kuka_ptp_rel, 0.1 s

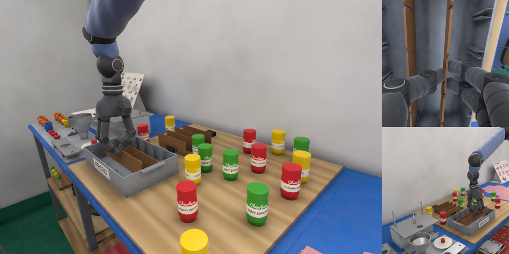R joints 112 10 -110 123 -65 13 10, 522 86 95, -7 -1 -100, -98 -19 7, 0, tips 0 -10 176, 15 10 177, -15 10 178. Torso joints 623. Base. Camera 373 -635 388, 49 81 -32, 85 -53 -5

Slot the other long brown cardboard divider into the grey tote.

PTP_REL {A1 -0.52, A2 -0.10, A3 -0.35, A4 -0.09, A5 0.11, A6 -0.63, A7 -0.10}
